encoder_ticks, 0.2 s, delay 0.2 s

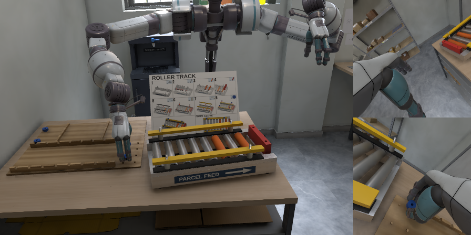R joints 102 62 -105 85 65 -36 40, 804 -462 901, 0 2 -100, 100 -1 0, 21, tips 21 36 153, 34 77 155, 9 79 155. L joints 37 69 5 135 66 -94 40, 525 378 1180, 0 0 -100, -100 0 0, 119, tips 21 14 152, 30 -130 154, 6 -130 154. Torso joints 511. Base. Camera 1812 -271 1512, -91 1 -42, 4 100 -5
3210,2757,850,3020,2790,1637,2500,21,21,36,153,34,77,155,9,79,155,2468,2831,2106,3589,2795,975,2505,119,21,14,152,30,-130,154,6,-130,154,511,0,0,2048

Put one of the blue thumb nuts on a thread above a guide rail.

3279,2784,871,3064,2848,1555,2447,6,23,48,151,33,69,153,9,75,153,2467,2830,2104,3589,2794,975,2504,119,21,14,152,30,-130,154,6,-130,154,512,0,0,2048
